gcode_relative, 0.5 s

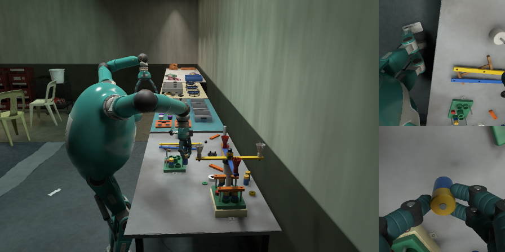R 315 -406 938, 0 -14 -99, 70 70 -9, 16, tips 0 -17 144, 12 17 146, -12 15 146. L 316 347 1133, 1 -20 -98, 97 -25 6, 126, tips 0 75 145, 12 -74 147, -12 -74 147. Base. Camera -191 -1666 1506, 37 88 -29, 92 -38 1

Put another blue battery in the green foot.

T1 G91 G1 X6.4 Y101.9 Z-3.0 A0.0 B-0.3 C5.9 S1.2
